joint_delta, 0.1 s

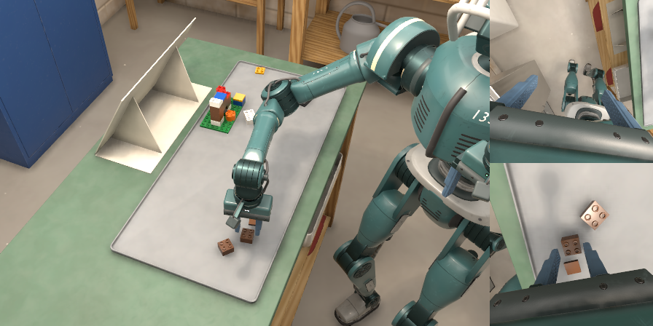R joints 51 35 -56 89 -122 96 -2, 496 -205 47, 1 0 -100, 70 -71 1, 41. L joints -19 133 56 121 -41 90 -120, 296 192 404, 0 0 -100, 0 -100 0, 110. Torso joints 452. Base. Camera 908 391 1089, -38 -56 -74, -83 56 0

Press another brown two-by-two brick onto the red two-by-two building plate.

R490498495490492484500500 B500500500
